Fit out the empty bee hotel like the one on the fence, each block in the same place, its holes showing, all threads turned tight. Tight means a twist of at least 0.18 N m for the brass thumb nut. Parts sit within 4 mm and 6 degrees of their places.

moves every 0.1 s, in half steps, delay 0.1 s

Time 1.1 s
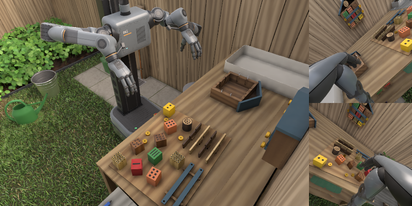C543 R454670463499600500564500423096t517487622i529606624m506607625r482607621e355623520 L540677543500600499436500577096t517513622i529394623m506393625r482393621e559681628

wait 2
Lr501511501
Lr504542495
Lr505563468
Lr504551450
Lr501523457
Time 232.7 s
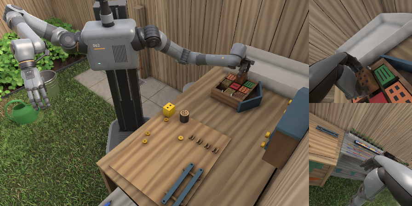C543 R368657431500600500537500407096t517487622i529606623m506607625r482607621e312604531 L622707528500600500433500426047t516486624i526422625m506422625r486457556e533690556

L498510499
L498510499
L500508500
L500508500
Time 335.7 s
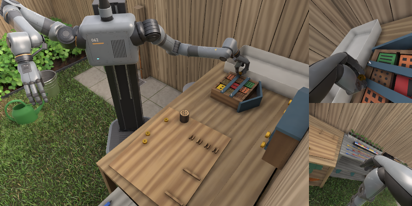C543 R368650432500600500537500407096t517487622i529606623m506607625r482607621e312596531 L623713541500600501400500492015t517469623i525438625m506436624r487459562e519684574

L496504498497608501500
L496504498497608501500r500499497
L497504501497608501500
L497504501497608501500
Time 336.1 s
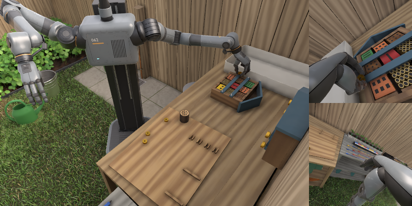C543 R368650432500600500537500407096t517487622i529606623m506607625r482607621e312596531 L623713541500600501432499573015t516469623i525439624m506436624r487459558e523669584

L500502500497606501500r500499499
L500502500497606501500
L502502501498604499500
L503500499498584499500
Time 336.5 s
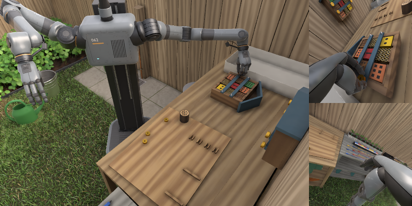C543 R368650432500600500537500407096t517487622i529606623m506607625r482607621e312596531 L623714541500600500502500600015t517470623i525439624m506437624r487458557e540660572

L503500499500564500500
L503500499500552500500
L503500499500548500500
L503498499502534501500
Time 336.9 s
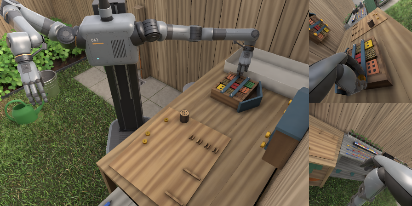C543 R368650432500600500537500407096t517487622i529606623m506607625r482607621e312596531 L622714541500600499544500590015t517470623i525439624m506437624r487458557e551653556

L503498499502514501500
hold
hold
L501496498t501478492i499511496m500511495
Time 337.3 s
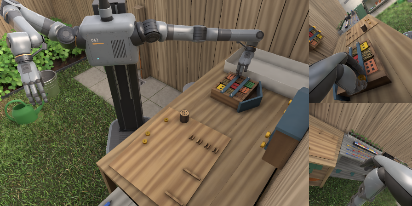C543 R368650432500600500537500407096t517487622i529606623m506607625r482607621e312596531 L622714541500600500550500587015t517470623i525439624m506437625r487458557e553651551

L501496498502496501500t500490497i500505498m500505498
L502498496500488500500t500501500i500499500m500499500
L502498496500476500500i500499500
L499500497500454500500t500501500i500499500m500499500
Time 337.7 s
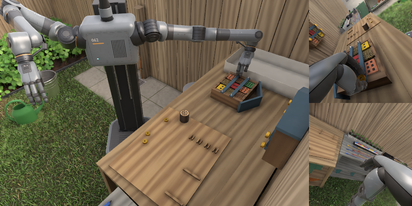C543 R368650431500600500537500407096t517487622i529606623m506607625r482607621e312596531 L623714541500600500542500591019t517472624i525437625m506435625r487458557e550653557

L499502497502432501500t500501500i500498500m500498500
L496502498499418502500t500502500i500496500m500496500
L497500496499406502500t500506500i501491500m500494500r500501504
L497500496500398500500t500506500i501493500r500501505e416532578
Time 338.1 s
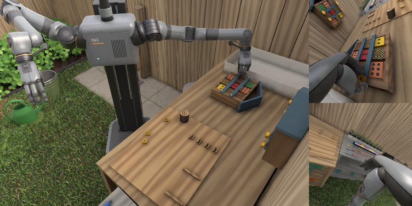C543 R368650432500600500537500407096t517487622i529606623m506607625r482607621e312596531 L623714541499600501484499599027t517476624i525432625m506432625r487458558e536663576

L499502497500394500500t500503500r500501505e420530562
L499504497500394500500r500501505e428552530
L502502496500392500500t500499500r500501505e439562504
L504500497501394498500
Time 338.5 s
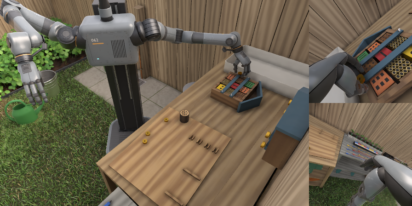C543 R368650432500600500537500407096t517487622i529606623m506607625r482607621e312597531 L623714541499600500425499566034t517479624i526428625m506429625r487460564e523669584

L504502497501394498500
L503502499500392500500
L504500500502392501500
L504502500504394502500
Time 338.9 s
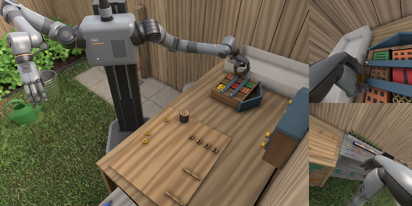C543 R368650432500600500537500407096t517487622i529606623m506607625r482607621e312596531 L623713541500600498402499483033t517478624i526428625m506429625r487460566e519682575

L505502503504394500500
L504500502504392502500
L504498502504392502500
L501498503504408502500
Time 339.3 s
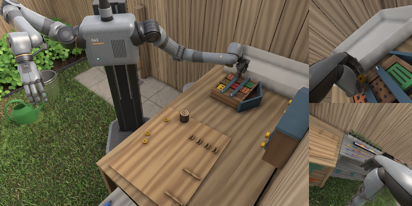C543 R368650431500600500537500407096t517487622i529606623m506607625r482607621e312596531 L624714541501600498443499418033t517478624i526428625m506429625r487460566e528687556

L500498500504448502500
hold
hold
hold
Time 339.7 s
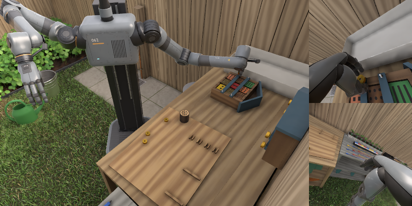C543 R368650432500600500537500407096t517487622i529606623m506607625r482607621e312596531 L624714541501600500463500407033t517478624i526428625m506429625r487460566e532687550

L498500499t500495500i500504500m500505500
L496500498i500505500m500506500
Lt500495500i500505500m500506500
L499500502500502500500t500496500i500505500m500506500
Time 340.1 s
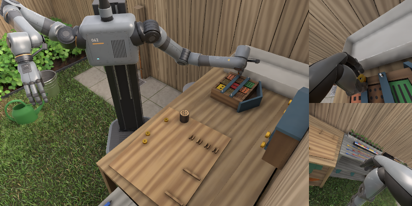C543 R368650431500600500537500407096t517487622i529606623m506607625r482607621e312596531 L623714541500600500463500407024t517473624i525432625m506434625r487460566e532687550

Lt500496500i500505500m500506500
L500500500500502500500t499500500i500505500m500501500
L499500497500510500500i500505500m500499499
L499500497500526500500i500503500
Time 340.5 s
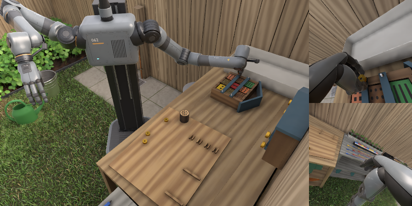C543 R368650431500600500537500407096t517487622i529606623m506607625r482607621e312596531 L623713541500600500461500408020t517473624i525437625m506436626r487460566e532687550

L499502497500558500500t501489497i500504498m500508497r500500499e470500557
L498502499500588500500t502481495i499508497m500512497r500500497
L496500498498604499500t502479494i499510497m500512496
L496502498497608501500t502478492i499511496m500512495r500500497e452480588
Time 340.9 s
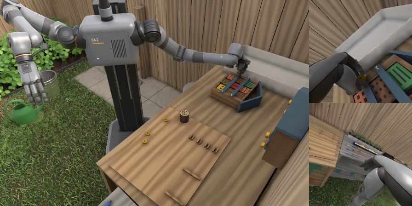C543 R368650432500600500537500407096t517487622i529606623m506607625r482607621e312596531 L623714541500600500416500446016t517470623i525438625m506437625r487460564e523686565

L496502498498608499500t502476492i499512496m500514494r500500497
L496502498498608499500t502475491i499513495m500515494r500500497
L496504500497606501500r500500497
L496504500497606501500r500500497
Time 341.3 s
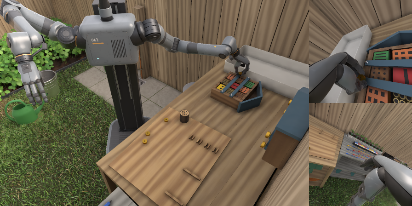C543 R368650432500600500537500407096t517487622i529606623m506607625r482607621e312596531 L623713541500600501402500522015t517470623i525439624m506437625r487460560e518678581

L496504500497606501500
L496504500497608501500i499512496r500499498
L497502501497606501500
L499502502497606501500
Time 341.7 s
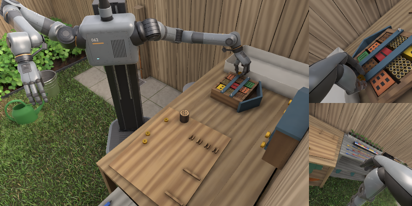C543 R368650432500600500537500407096t517487622i529606623m506607625r482607621e312596531 L623713541500600501447499585015t517470623i525439624m506437625r487459558e527666583

L500502500498608499500i499511496m500515493r500499499
L500500500498604499500
L502500501499584502500
L502498501499564502500
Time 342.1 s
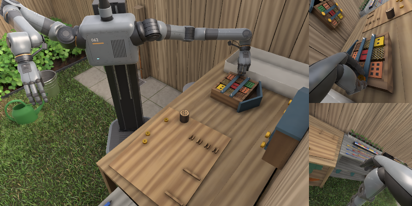C543 R368650432500600500537500407096t517487622i529606623m506607625r482607621e312596531 L623714541500600500517500599015t517470624i525439624m506438625r487458557e543658568

L503498499500554500500
L503498499501550498500
L502496501501532498500
L503496499502512501500
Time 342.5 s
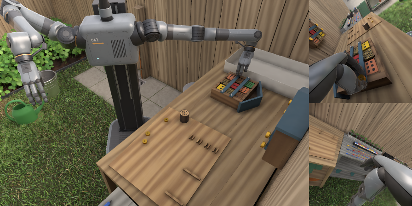C543 R368650431500600500537500407096t517487622i529606623m506607625r482607621e312596531 L622714541500600499549500587015t518470624i525439624m506438625r487458557e552651553

Lt500475491m500514494r500499499
hold
Lt500480493i499509497m500512495
L501496498500498500500t501492498i500504499m500505498r500500501
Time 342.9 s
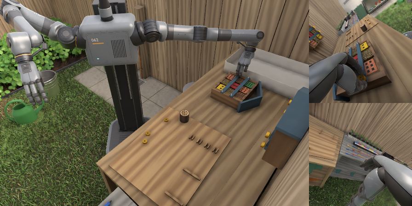C543 R368650432500600500537500407096t517487622i529606623m506607625r482607621e312596531 L622714541500600500550500587016t517470624i525439624m506437625r486457556e553650550

L501496498500496500500t501500500i500499500m500500499r500501501
L501496498500488500500t501501500i500499500m500499500
L501498498500478500500t500501500i500498500m500499500
L498502499502454501500t500501500i500498500m500498500e458526584
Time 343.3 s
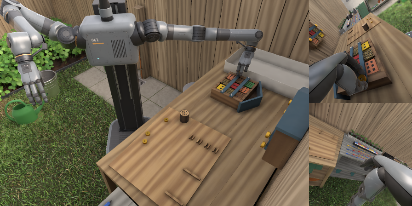C543 R368650431500600500537500407096t517487622i529606623m506607625r482607621e312596531 L623714541500600500542500591020t518473624i525437625m506436625r487458557e551653557

L496504498502430501500t500504500i500495500m500495500r500500501
L496502500500414500500t500506500i501493500m500493500r500501505
L496500498500402500500t499506499r500501505
L497500496499394502500t499502499r500501506e414542574
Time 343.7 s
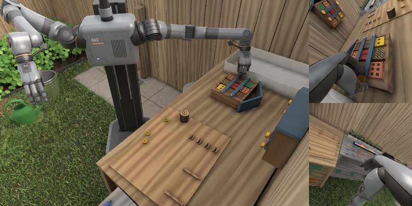C543 R368650432500600500537500407096t517487622i529606623m506607625r482607621e312596531 L623714541499600501482498598032t517478624i526430625m506429625r487459561e535660578

L500502496498394499500t499500500r500501505e418556545
L502502496500392500500e428554525
L504502497500392500500r500500502
L504502497501392498500r500500501e461550493
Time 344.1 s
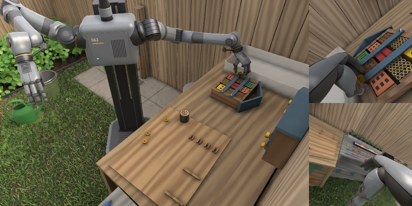C543 R368650431500600500537500407096t517487622i529606623m506607625r482607621e312596531 L623713541499600500417499556033t517479624i526429625m506428625r487460566e521670585

L503502499501394498500
L503500499501392498500
L504500500503392499500
L504502500503392499500
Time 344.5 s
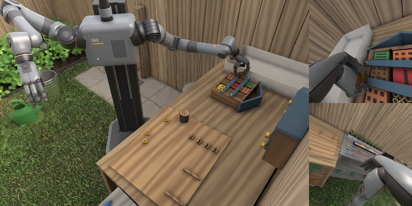C543 R368650432500600500537500407096t517487622i529606623m506607625r482607621e312596531 L623713541500600499402500481033t517478624i526429625m506428625r487460566e519681576

L504502500502392501500
L504500502504392502500
L504498502504392502500
L502498501504412502500
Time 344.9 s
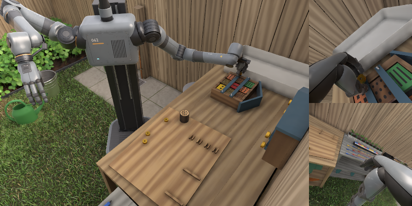C543 R368650431500600500537500407096t517487622i529606623m506607625r482607621e312596531 L624714541500600499445499417033t517478624i526429625m506428625r487460566e529687557

L500498500504452502500
Le509492491
hold
hold
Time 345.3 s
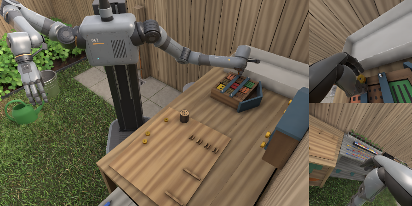C543 R368650432500600500537500407096t517487622i529606623m506607625r482607621e312596531 L623714541500600500463500407033t517478624i526429625m506428625r487460566e533685552

L498500499t500494500i500505500m500506500
L498500499500502500500
Lt500494500i500505500m500506500
Lt500495500i500505500m500506500
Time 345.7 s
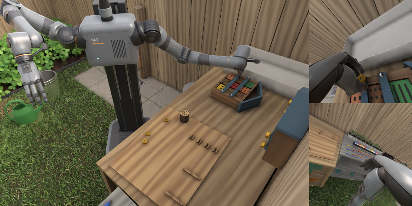C543 R368650431500600500537500407096t517487622i529606623m506607625r482607621e312596531 L623714541500600500462500407023t517473624i525434625m506434625r487460566e532686552

Lt500495500i500505500m500506500
L500500500500502500500t500500499i500505500m500504499
L501500498500512500500t500497499i500501500
L499500497500526500500t501487497i500504499m500507497r500500499
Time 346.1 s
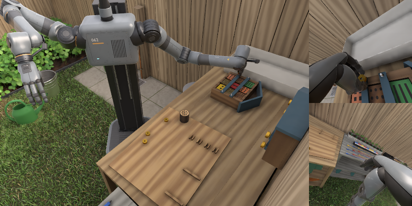C543 R368650431500600500537500407096t517487622i529606623m506607625r482607621e312596531 L623714541500600500459500409019t517473624i525437625m506437625r487460566e532686553

L499500497500556500500t502477493i499509496m500511495r500500497
L498502499498588499500t503472490i499513495m500514494
L496502498498604499500r500500497e449488593
L496502498498606499500r500500497
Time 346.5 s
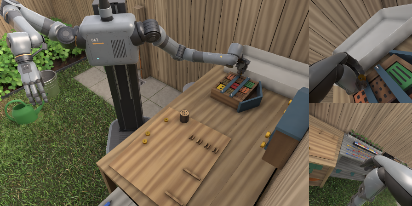C543 R368650431500600500537500407096t517487622i529606623m506607625r482607621e312596531 L623714541500600500416500446016t517470623i525438624m506437625r487460563e523685567

L496502498498606499500t502475491m500515494r500500497
L496502498497608501500r500500497
L496504498497608501500e491444561
L496504498497606501500m500515493r500499497
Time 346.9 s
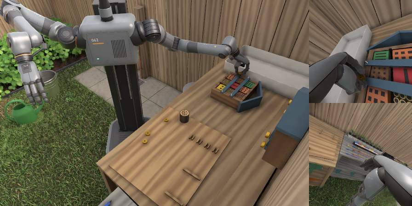C543 R368650432500600500537500407096t517487622i529606623m506607625r482607621e312596531 L623713541500600501403500522015t517469623i525438624m506437625r487460560e518676582

L496504500497606501500
L496504500497606501500
L496504500497606501500r500499499
L498502499497606501500
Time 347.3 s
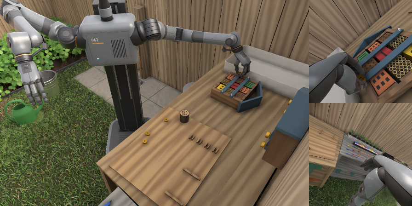C543 R368650432500600500537500407096t517487622i529606623m506607625r482607621e312596531 L623714541500600501447500585015t517470623i525439624m506437625r487459557e527665584

L498500499497608501500
L500500500499602502500
L500500500500584500500
L500500500500564500500
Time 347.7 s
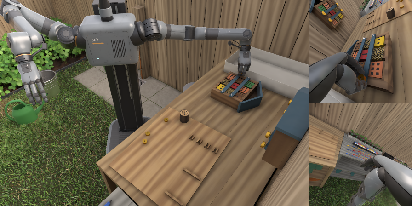C543 R368650432500600500537500407096t517487622i529606623m506607625r482607621e312596531 L623714541501600500517500599015t517470624i525439624m506437625r487458557e543657569

L500498500500554500500
L503498499502548501500
L503496499502532501500
L500496500
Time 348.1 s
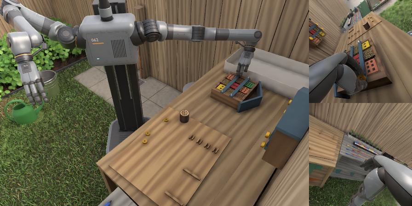C543 R368650432500600500537500407096t517487622i529606623m506607625r482607621e312596531 L623714541500600500549500587016t518470624i525438624m506437625r487458557e553651552

hold
hold
Lt500481494i499509498m500511496r500499499
L501496498500498500500t500492498i500504499m500505498
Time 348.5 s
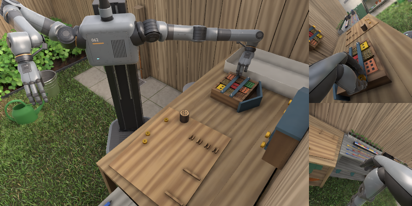C543 R368650432500600500537500407096t517487622i529606623m506607625r482607621e312596531 L623714541500600500549500587016t518470624i525438624m506437625r486458557e553651552

L499496497500490500500t500501500i500500499m500500499r500501500
L499498497500476500500t500501500i500499500m500499500r500501501
L498500499499450502500t500501500i500498500m500498500e460522585
L496502498499428502500t500501500i500498500m500498500
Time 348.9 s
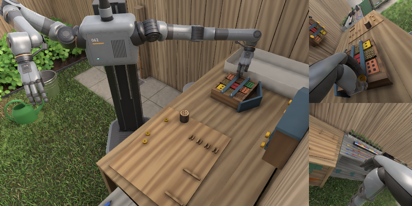C543 R368650431500600500537500407096t517487622i529606623m506607625r482607621e312596531 L623714541500600500531499595021t518473624i525436625m506436625r487458557e548654563

L494502499499412502500t500503500i500496500m500495500
L496502498499402502500t500506499i501493500m500493500r500501504
L497502496500394500500r500502506e412552569
L499502497500392500500t500503500r500502506e415560546
